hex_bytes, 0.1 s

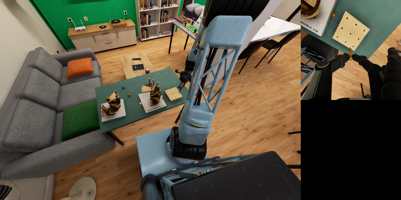R 292 701 621, 0 100 1, 62 0 78, 5, tips 0 -16 175, 30 111 168, 0 13 177, -30 111 167. Base. Camera 1639, 0 83 56, 100 0 0

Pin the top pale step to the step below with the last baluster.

8B97427197FC8057C8FFF8008008008008008008008008008007E3815800800800
